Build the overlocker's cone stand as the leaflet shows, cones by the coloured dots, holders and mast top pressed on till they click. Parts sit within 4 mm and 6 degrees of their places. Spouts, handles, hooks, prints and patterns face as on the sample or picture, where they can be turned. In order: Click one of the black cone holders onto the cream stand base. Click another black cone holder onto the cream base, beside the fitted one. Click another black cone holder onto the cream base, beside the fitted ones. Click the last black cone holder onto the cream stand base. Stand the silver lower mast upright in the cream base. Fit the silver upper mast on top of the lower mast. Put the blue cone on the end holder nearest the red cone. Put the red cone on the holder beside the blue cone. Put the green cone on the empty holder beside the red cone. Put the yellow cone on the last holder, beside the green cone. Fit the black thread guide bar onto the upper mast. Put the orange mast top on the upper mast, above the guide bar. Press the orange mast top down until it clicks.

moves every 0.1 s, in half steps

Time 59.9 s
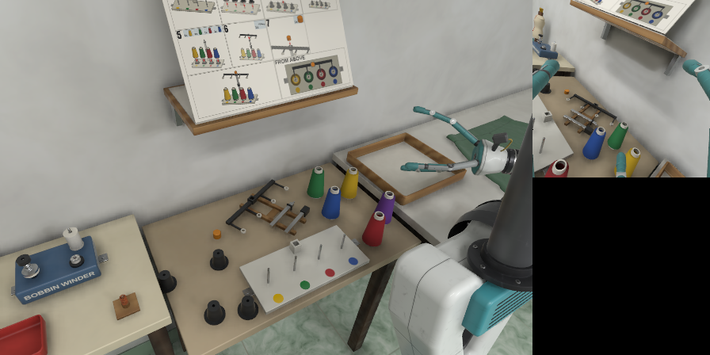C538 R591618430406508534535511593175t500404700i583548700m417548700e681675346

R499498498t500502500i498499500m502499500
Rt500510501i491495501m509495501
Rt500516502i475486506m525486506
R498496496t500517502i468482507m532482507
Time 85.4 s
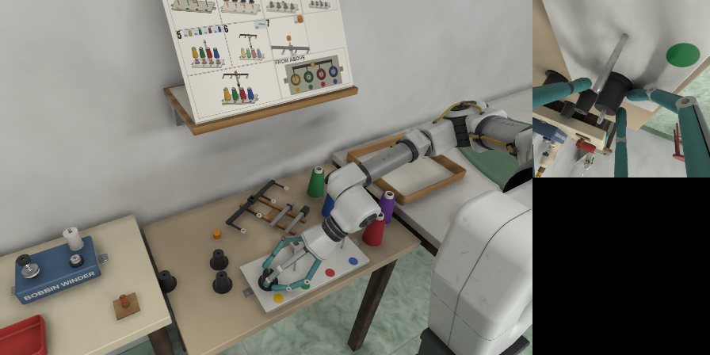C538 R505686377434573482525499403042t500449698i514508700m487507699e624604435

R508480498i513503503
R509464496500502500500i512503502e514482506
R502456490500506500500i505501499e505484506
R479456479500510500500t500499500i493499497
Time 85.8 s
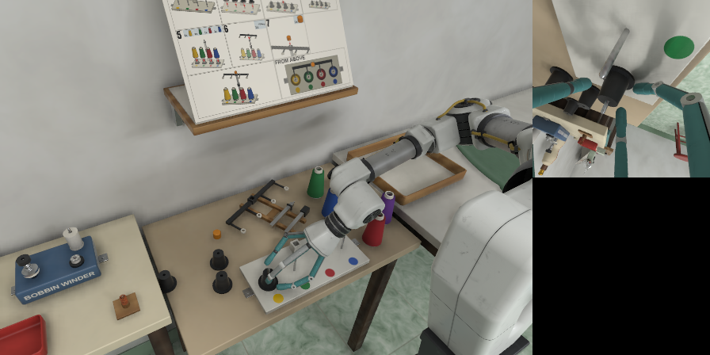C538 R506681377434573483524499403050t500449698i525510702m487507699e625602436

R455466471498516501500t500497501i490498498
R430474476498520501500t500496501i491498499e438536488
R416480488501522502500t500497501e428536484
R404482500504524503500e415532482
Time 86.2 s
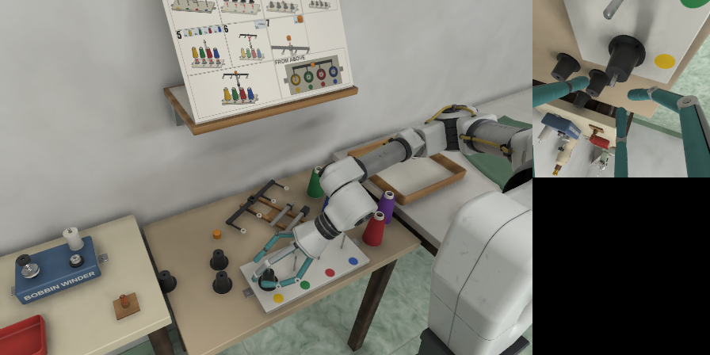C538 R496676374432573489513498401045t500445699i514508700m487508699e615607434

R400488505504526503500e412532476
R411494506504522503500e423528475
R432500502503518501500e443522479
R460506500
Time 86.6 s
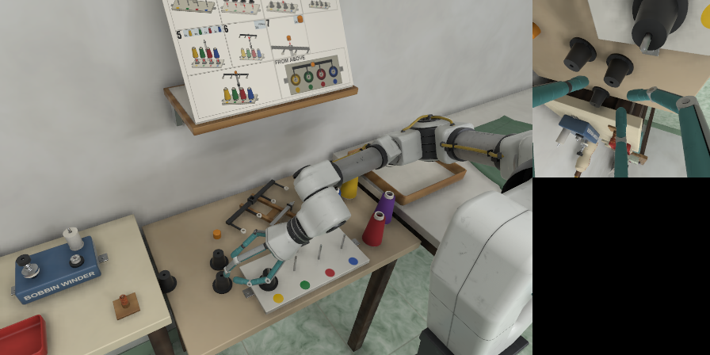C538 R481675375431572500500500400045t500445699i514508700m487508699e601612430

R481510498
R495510498
hold
hold
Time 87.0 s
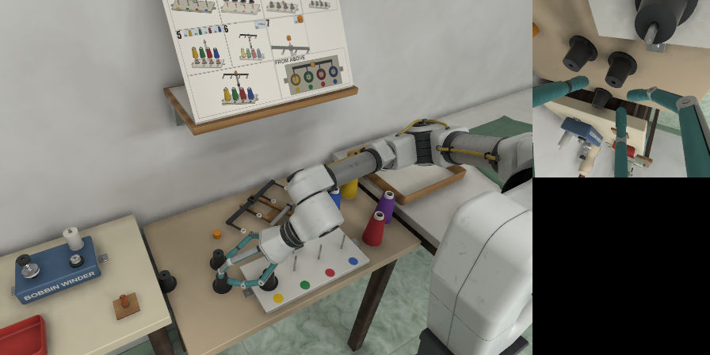C538 R479677376431572501498500400045t500445699i514508700m487508699e599613428

hold
R495508498t500503500i497499500m502499500
R490520498t500505500i495497500m504498500
R486532498t500505500
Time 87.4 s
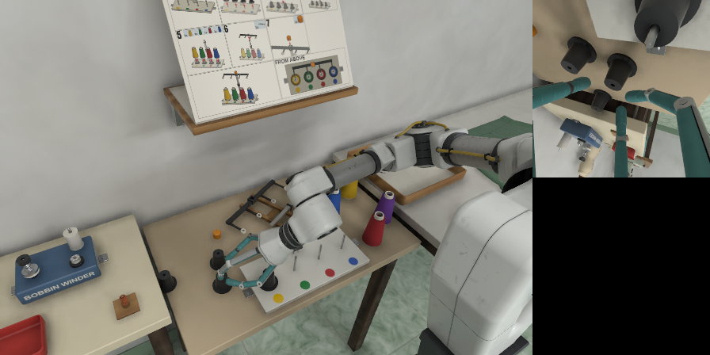C538 R478679376431572501498500400038t500448699i510506700m489506699e599614428

R484536499t500505500i496498500m504498500e496516491
R486536498498502501500t500505500e496516491
R488534499t500505500
R490526498t500505500
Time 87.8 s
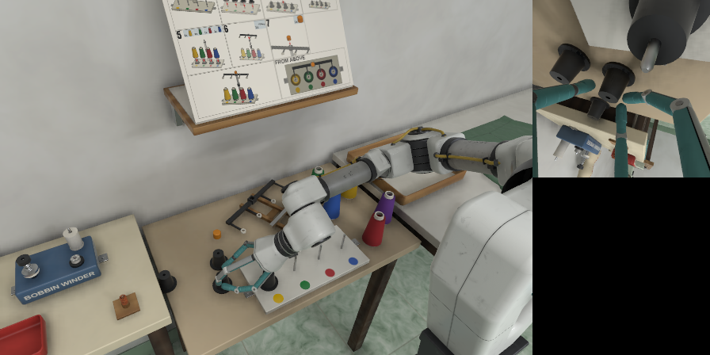C538 R475685376431572501498499400029t500455699i507504700m492505699e598617426

R492518497t500505500
R496510497t500505500
Rt500505500
R499500498t500505500
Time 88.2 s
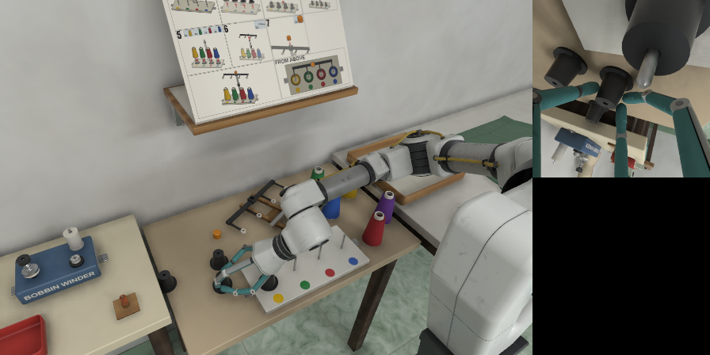C538 R475687376431572501497499400025t500461699i507504700m492505699e597619425

Rt500505500
Rt500505500
Rt500501500i498498499m501499500
Rt500505498i492494496m507496497
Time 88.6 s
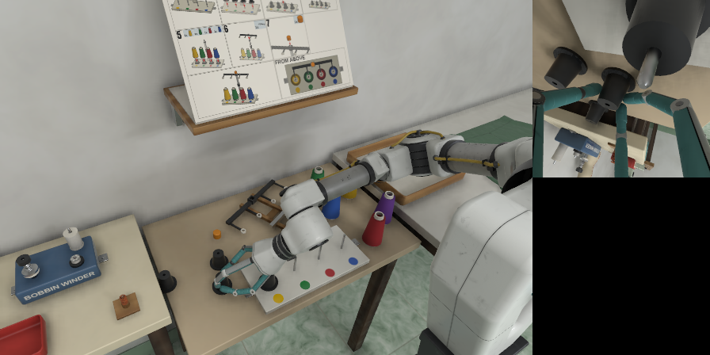C538 R475687376430572501497499400023t500464700i507505700m492505699e597619425

Rt500511497i486490493m514492494
Rt500514497i484489492m516491493
Ri485490493
R499492498i484490493
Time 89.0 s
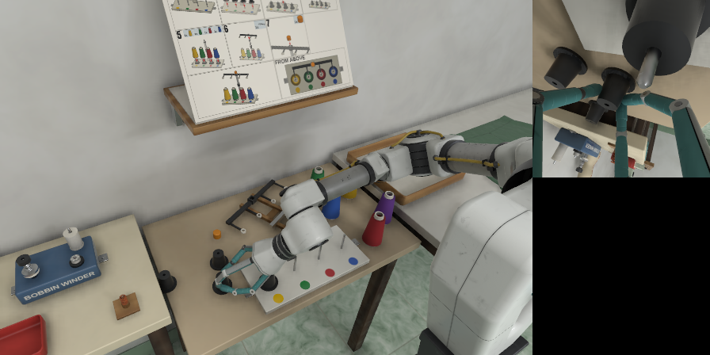C538 R475687376430572501497499400017t500466699i504504698m496503698e597619425

R501482497
R506466499502498499500
R517452503502496499500e515468522
R544440512502494499500e539452534
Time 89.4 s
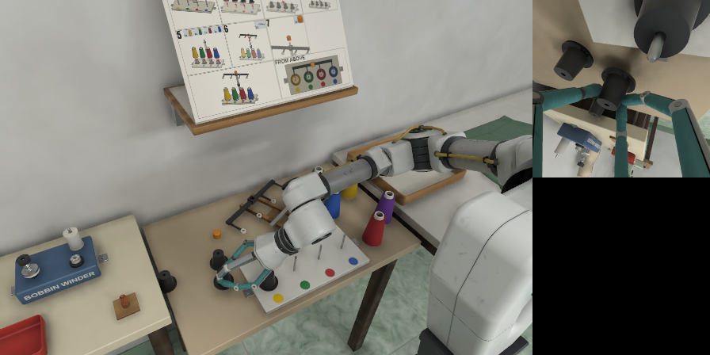C538 R476681376431572501499500400017t500466699i504504698m496503698e598616426

R570434519501490502500e570442543
R595434529501486502500e601432546
R609436536503482501500e620424544
R614444537503480501500e631420536
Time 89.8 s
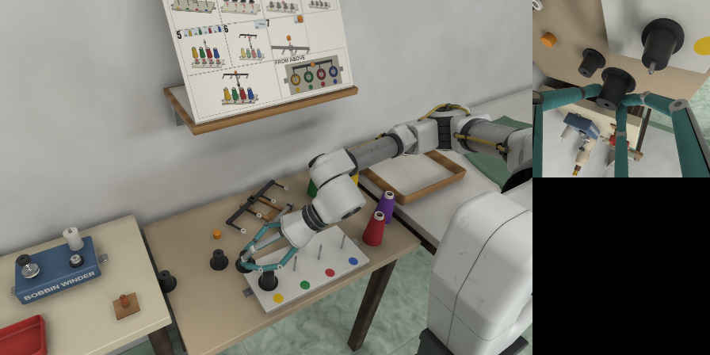C538 R493670382430571496507501400017t500466699i504504698m496503698e612606434

R618454536500478500500e639420523
R622468527500478500500e643424510
R622476518499480498500e640428498
R606490508499484498500e615444490
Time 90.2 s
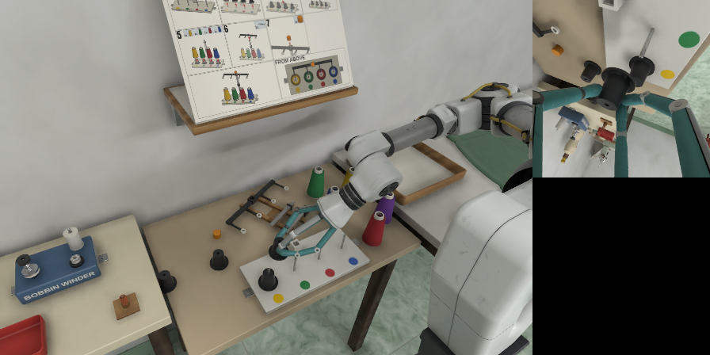C538 R514665387431571488519502402017t500466699i504504698m496503698e636593437

R581500502499488498500e590462487
R548510498e555484489
R523512497502496499500e528494493
R507510496
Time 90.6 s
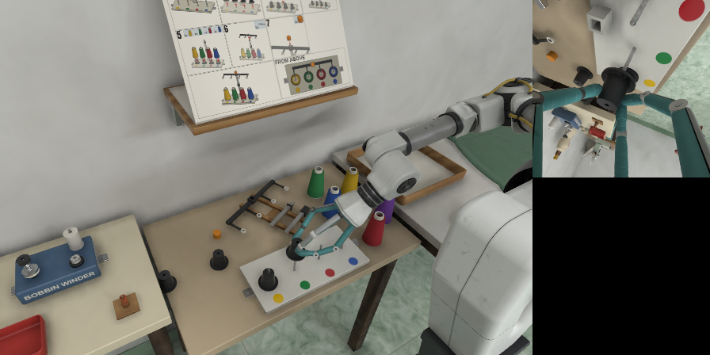C538 R523666387432572485523502403017t500466699i504504698m496503698e648589436

hold
hold
hold
R498504496499498498500
R497512495501498497500
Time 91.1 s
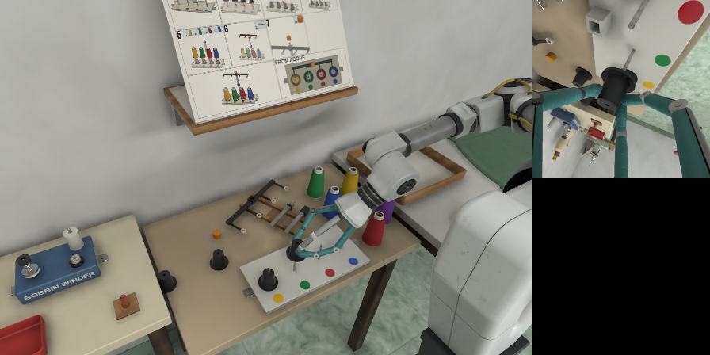C538 R523667387432572485524502403017t500466699i504504698m496503698e648589436

R498516496
R500518496
R500522496
R500528496
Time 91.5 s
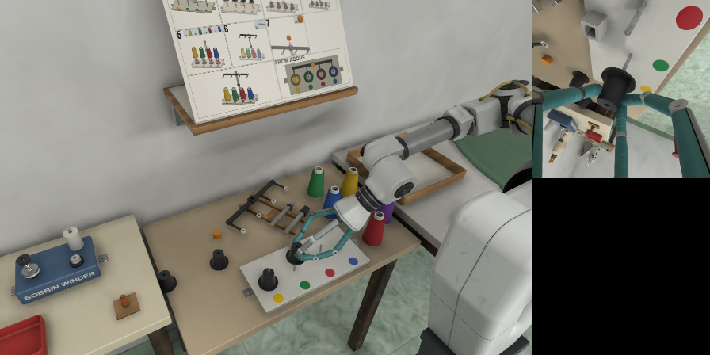C538 R523671387433573485524502403017t500466699i504504698m496503698e647590435

R498532496
R499534498
R499528498e499510498
R501522497
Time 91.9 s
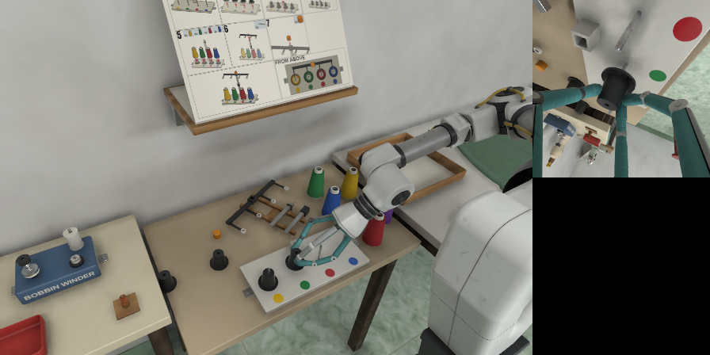C538 R523676387433572484524502403017t500466699i504504698m496503698e646594435

R500514496
hold
hold
hold
R499506498t500524494i474483485m526485486
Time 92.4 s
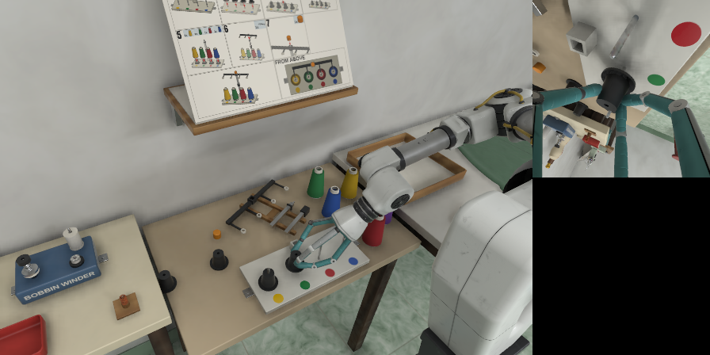C538 R523678387433572485524502403017t500465699i503503698m495502698e646595435

R499514498t500537488i460475472m541477473
R499524498t500540486i457473469m544475470
R500532496t500540486i456473468m544475469
R500534496i457472469
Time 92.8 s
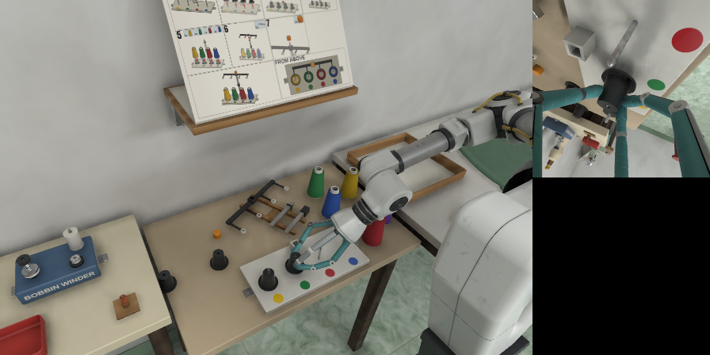C538 R522680387432572485524502403016t500468697i501504698m495503698e646596434

R502542495t500539487e494516496
R500546496
R502540495
R501528493
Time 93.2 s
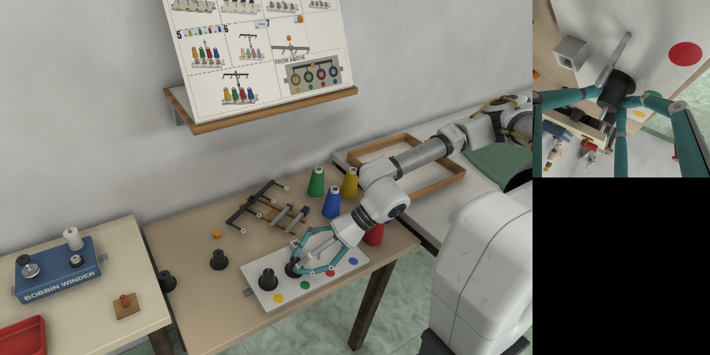C538 R523685387432572485524503403016t500468697i501504697m495503698e646599434

hold
R500518496
R500512496
hold
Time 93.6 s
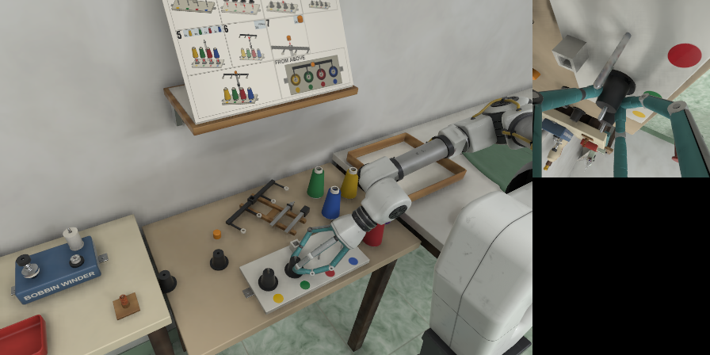C538 R523685387432571485525504403016t500467697i500504697m494502698e646599434

R500512496
hold
hold
Rt500485500i513504502m493505501
Rt500480500
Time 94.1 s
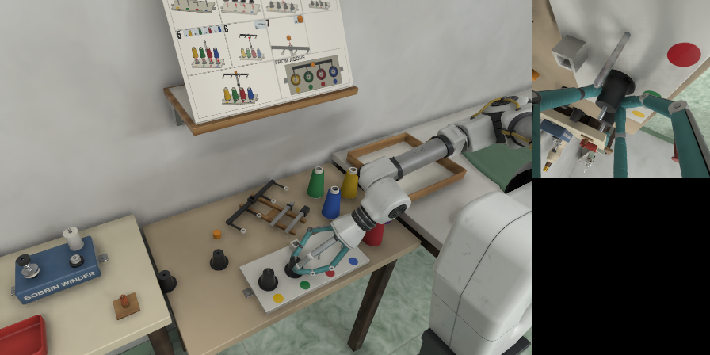C538 R523686387432572485525503403022t500462697i503505697m492503698e646599434

Rt500478501m493505502
Rt500492500i510503502
Rt500506501i510503503
Rt500511500i513503504
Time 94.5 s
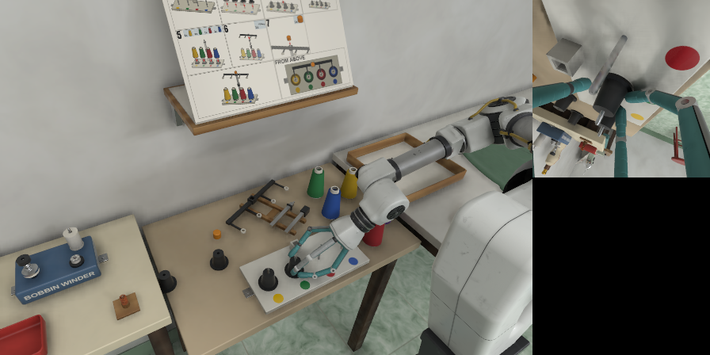C538 R523687387433572485524502403040t500449698i510507698m487507700e645600434

Ri515504504
Rt500504500i517505505
Rt500502500i518506505
Ri519506505
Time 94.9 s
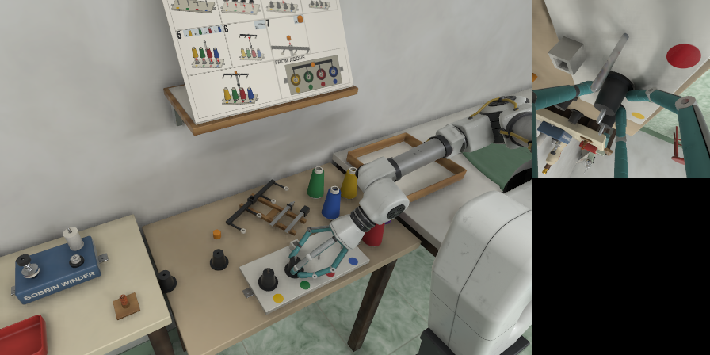C538 R522686387433572484524502403036t500458698i513507700m487507700e645599434

Ri519507504
Ri520507504
Ri520507503
R503502496i520508503
R505492497
R510476497i518507503
R504460496498504496500i514505503e512474505
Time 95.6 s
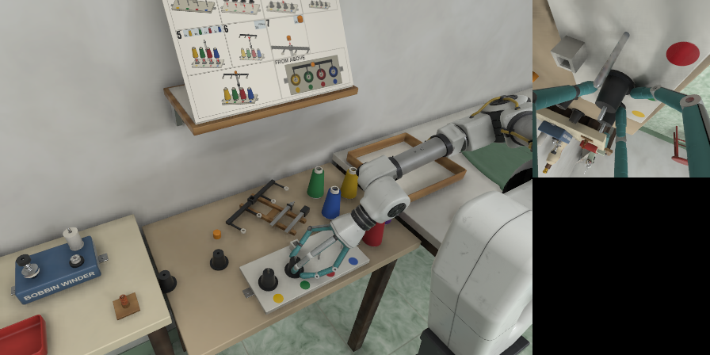C538 R523685387433573485524502403044t500458698i525512702m487507700e646598434

R491446491496508496500t500499500i499499500e496478506
R459442485494516492500t500498501i486495498e461492512
R430446481492522488500t500497501i485495497e425508515
R402454495494528487500t500497501i490496498e390514516
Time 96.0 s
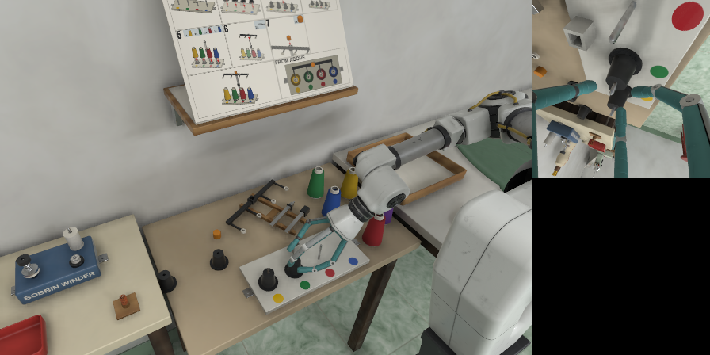C538 R520677386434574486518498402042t500456699i520511701m487507700e640597436

R384466513496532488500e373514514
R372480525499534489500e364516505
R366492526503536492500e356522493
R362502519505538493500t500499500e352528479
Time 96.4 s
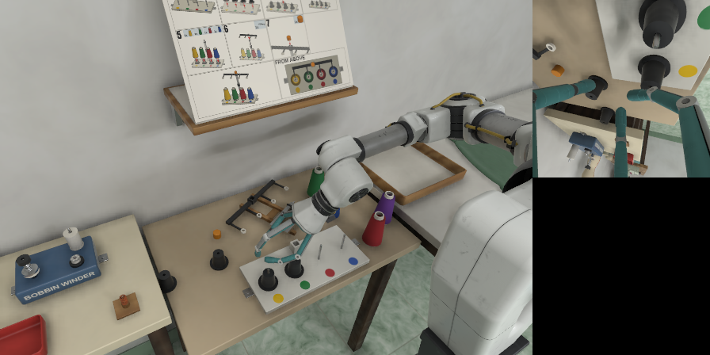C538 R497672389439579498497495400039t500454699i514508700m487507700e616600436

R364510509507538496500e353532468
R382514505507534496500e372530463
R407518501506528499500e402526464
R443518501504518500500
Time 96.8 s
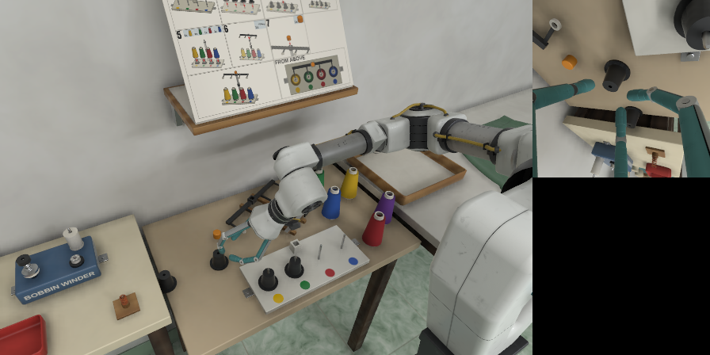C538 R476675392442581513477499403039t500453699i514508700m487507700e593605430

R473518500
R491512500
hold
hold
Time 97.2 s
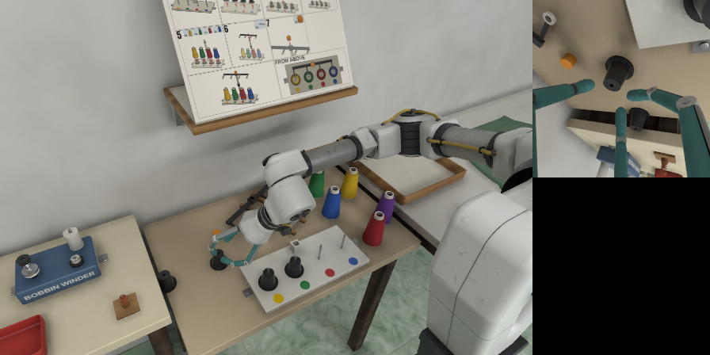C538 R473677392443580516473500404039t500453699i514508700m487507700e589607428

hold
Rt500491501i496498500m504498500
hold
Rt500493500
hold
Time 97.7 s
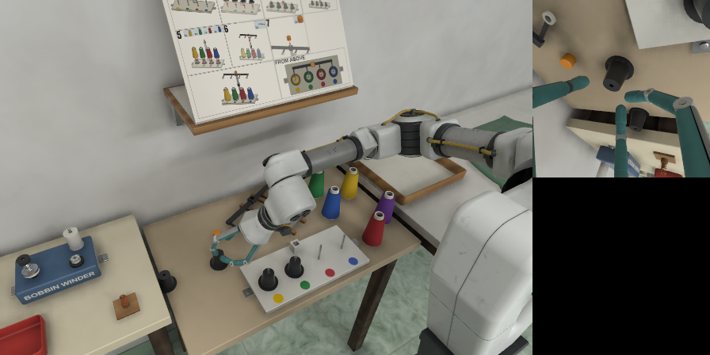C538 R473677392442580516473500404039t500444700i510506700m490505700e589607428

hold
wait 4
R496508500t500505500i498499500m502499500
R492518502500502500500
R487528502t500505500i498499500
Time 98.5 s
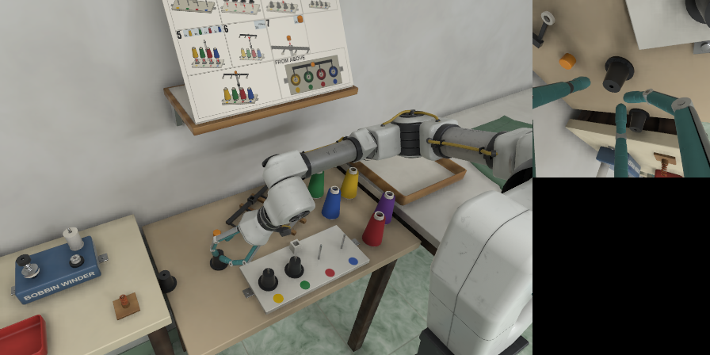C538 R472679392442580516473500404035t500448700i508505700m492504700e589607428

R486532503t500505500
R486534503t500505500
R487532502t500505500
R491526500t500505500e495510494
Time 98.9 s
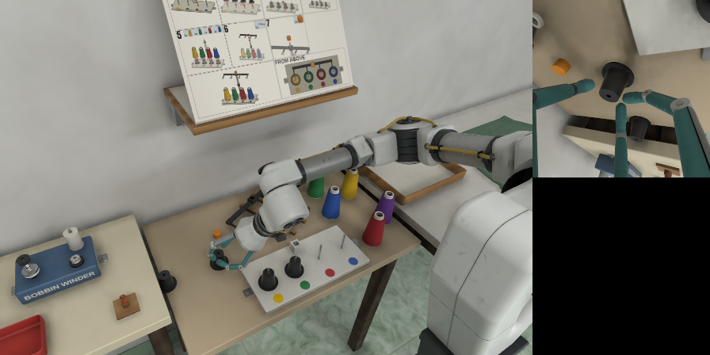C538 R470684393443580517472500404030t500454700i507504700m492504700e588611426

R493520499t500505500e496504497
Rt500505500
Rt500505500
R499500498t500505500
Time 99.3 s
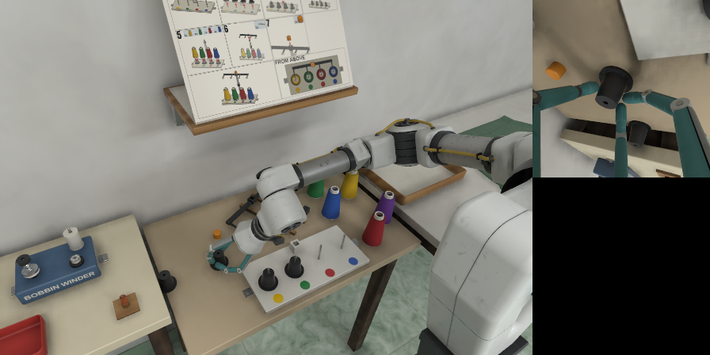C538 R469687393443580517472500404025t500460700i507504700m492504700e587611425

Rt500505500
Rt500505500
Rt500502500i497497499m504498499
Rt500505498i491493496m509495496
Rt500507498i489492495m510494496
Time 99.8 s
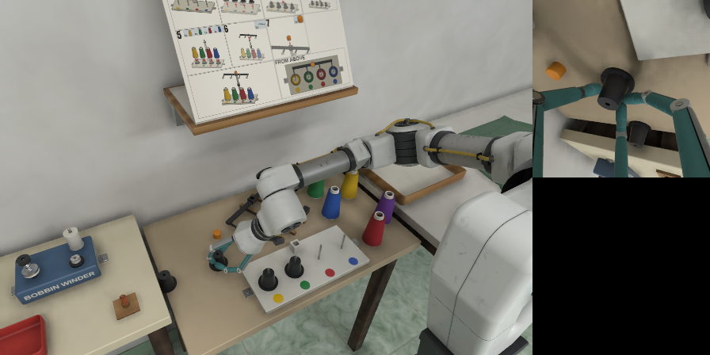C538 R469687394443580517472500404022t500464700i506505700m494504699e587611425

Rt500510498m509495496
Ri489493495m509495496
R501490497
R501480497m509494496
